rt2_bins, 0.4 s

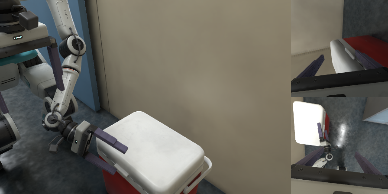R 505 -55 643, 0 0 -100, 0 -100 0, 128. L 594 110 346, 85 36 -38, -35 -15 -93, 128. Camera 1034 -186 940, -60 59 -54, 70 71 -1

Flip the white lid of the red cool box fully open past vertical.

0 128 128 128 128 128 128 0 129 131 136 126 125 130 0
